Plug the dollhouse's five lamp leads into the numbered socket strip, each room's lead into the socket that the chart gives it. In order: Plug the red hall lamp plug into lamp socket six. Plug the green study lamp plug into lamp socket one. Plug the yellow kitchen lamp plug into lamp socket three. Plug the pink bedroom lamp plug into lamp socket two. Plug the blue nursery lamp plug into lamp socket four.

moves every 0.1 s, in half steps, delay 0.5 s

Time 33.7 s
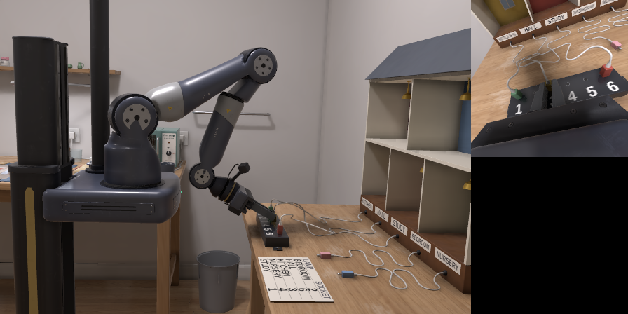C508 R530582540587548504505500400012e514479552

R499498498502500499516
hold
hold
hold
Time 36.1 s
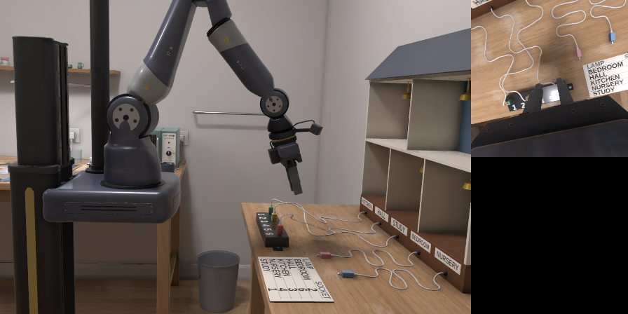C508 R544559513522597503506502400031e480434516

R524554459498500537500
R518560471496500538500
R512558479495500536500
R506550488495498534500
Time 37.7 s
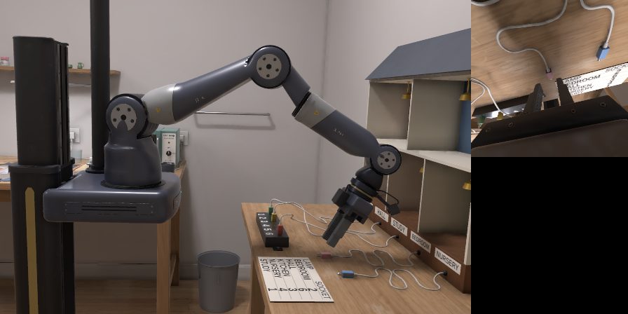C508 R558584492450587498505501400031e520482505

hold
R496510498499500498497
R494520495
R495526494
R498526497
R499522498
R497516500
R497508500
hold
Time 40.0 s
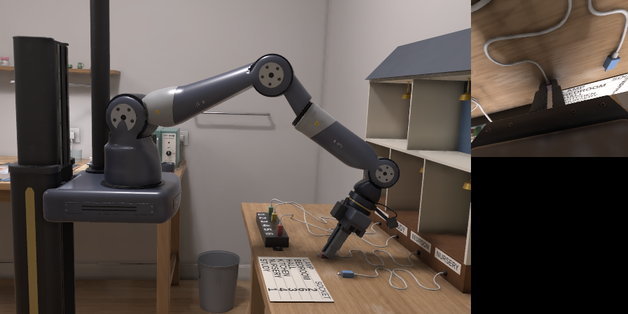C508 R557592491450587498504500400012e522487504

R486428528505500464500
R479430538505500464500
R475438546505500464500
R471446554502500463500
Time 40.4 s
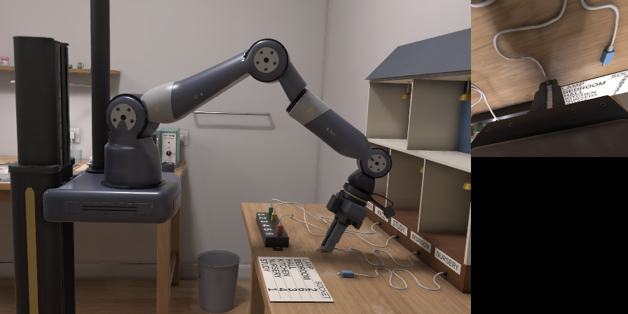C508 R557585492464593501504503400012e516473504

R468452561501500462500
R466460565502500463500
R466468568502500463500
R463478570502500463500
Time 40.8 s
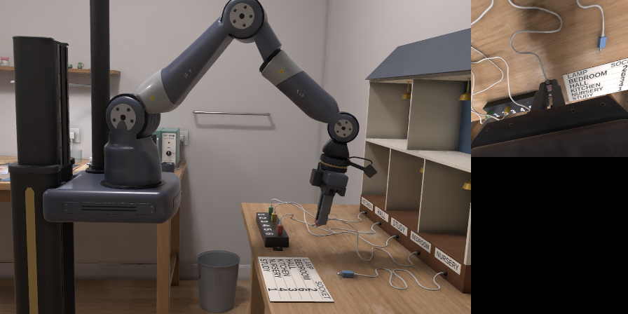C508 R553570500492600504504505400012e500450508

R462484573501500462500
R464494572501500464500
R464502575502498463500
R465510574501498462500
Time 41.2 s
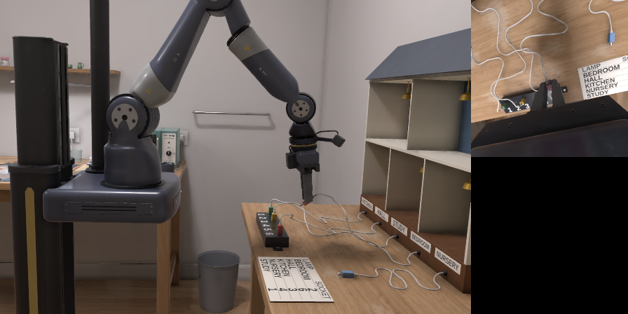C508 R546562514520598505506504400012e484436516

R466518571501500462500
R471530564502500463500
R473542558503500460500
R481546542501502462500
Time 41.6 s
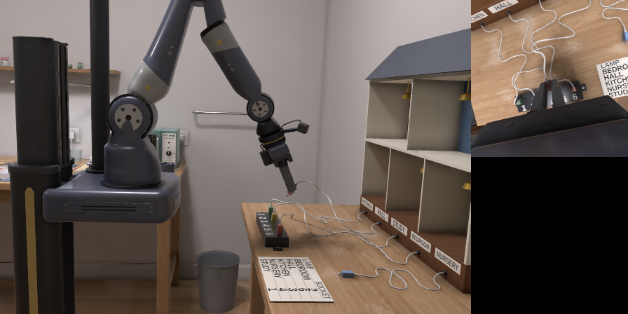C508 R538560530546589506507503400012e475432523

R488546527501502462500
R494540515501500464500
R496530508500500470500
R498518501501502482500
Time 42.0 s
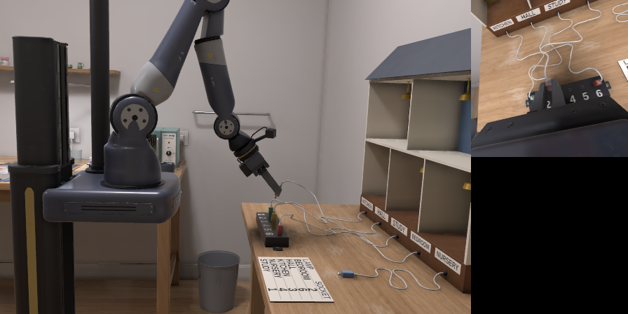C508 R531567544569572506507501400012e486440539

R499510498501500492500
hold
hold
hold
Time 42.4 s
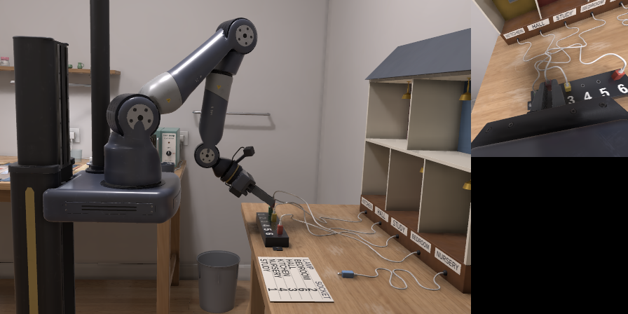C508 R529576549585553505506500400012e501464559

hold
hold
R500498497
hold
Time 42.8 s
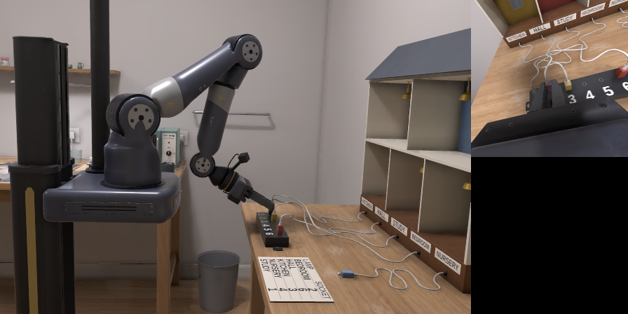C508 R529577549586550505506500400012e503469561

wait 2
R502506499
R503512498
R500512497
R499510498
R499512498
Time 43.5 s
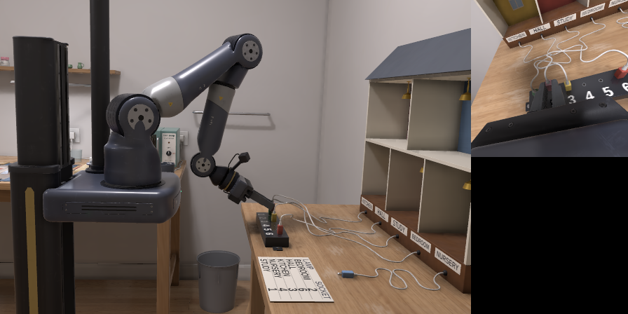C508 R529577548586550505506500400012e503468561

R499516498
R500518497
R500518497
R500518497
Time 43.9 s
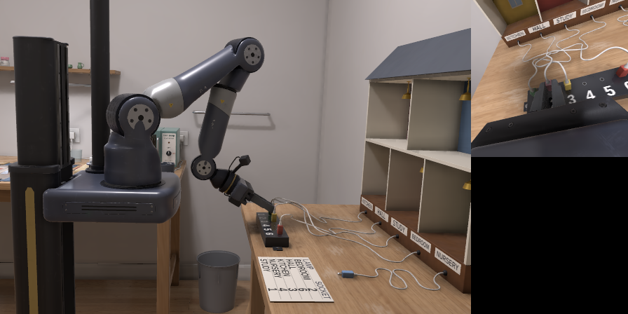C508 R530580548586550505506500400012e505471561

hold
R500504497
R500500497
R500498497
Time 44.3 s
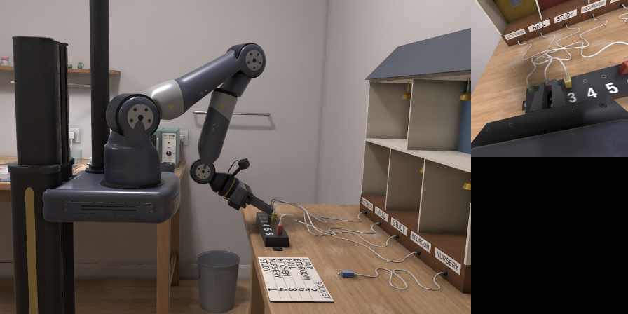C508 R530582549587549506506500400012e507475562

hold
hold
R500498497500502500516
hold
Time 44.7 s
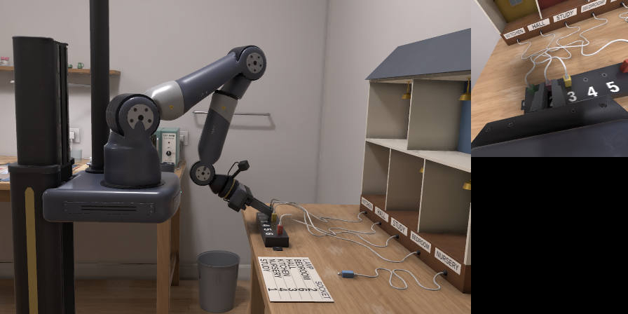C508 R530582549587550505506500400012e507475562

hold
hold
R496496498500500503500
R490490497500498507500
